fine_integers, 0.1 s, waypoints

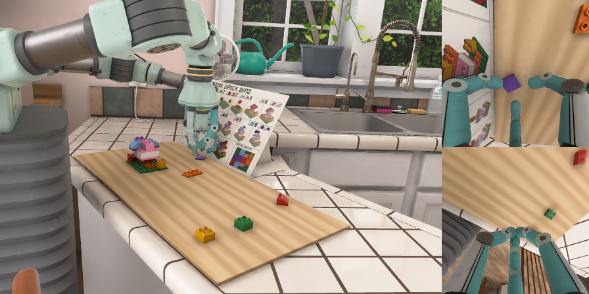R 499 -169 193, 0 0 -100, 29 -96 0, 0, tips 0 -7 146, 5 5 147, -8 3 147. L 650 222 34, 0 0 -100, -63 -78 0, 46, tips 0 31 133, 27 -16 133, -27 -15 132. Base. Camera 204 -989 442, 38 88 -28, 92 -39 5
49895,-16852,19273,-31050,-4605,70,0,0,-714,14617,531,473,14696,-763,342,14741,65003,22153,3359,-29617,10402,33,4590,0,3128,13307,2688,-1550,13280,-2657,-1509,13240,0,0,0

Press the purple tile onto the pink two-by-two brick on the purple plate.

49899,-16798,19274,-31046,-4552,32,0,0,-529,14462,102,151,14432,-195,114,14457,65109,22130,1423,-29662,10276,20,4581,0,3177,13340,2734,-1567,13236,-2686,-1519,13252,-4,-46,0
